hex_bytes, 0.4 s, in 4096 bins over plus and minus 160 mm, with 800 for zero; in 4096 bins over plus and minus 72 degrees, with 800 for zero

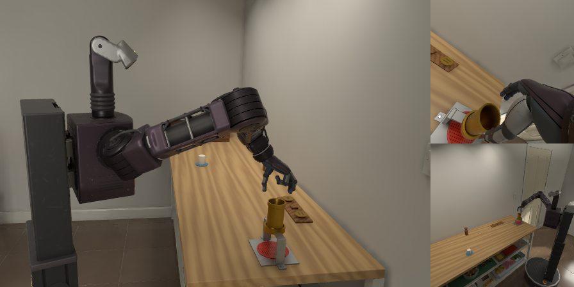R 209 409 1051, 0 100 0, 100 0 -2, 66, tips 12 0 104, 20 79 105, 6 79 105, -8 33 56, -18 32 50. Base. Camera 627, 1 25 97, 100 -4 0

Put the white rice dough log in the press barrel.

80D7FC7FF8008008002D4800800800800800800800800800800800800800800800937A43816
